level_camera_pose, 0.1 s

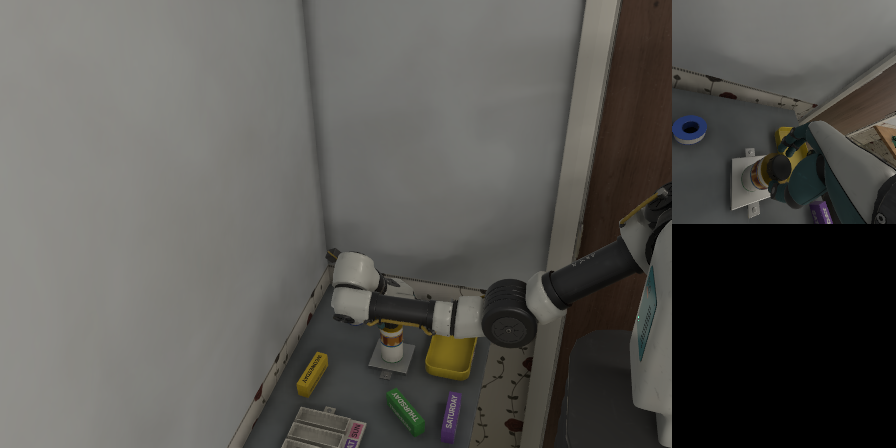R 55 1004 1065, 0 100 0, 82 0 57, 43, tips 15 18 124, 24 75 125, 6 76 125, -10 40 66, -22 39 59. Base. Camera 1932, -4 57 82, 100 7 0
R514751516500600500582500557043t500500500i500500500m500500500r500500500l500500500 B500500500

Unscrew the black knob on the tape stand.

R513751516500600500582500558029t500507500i500495500m500495500
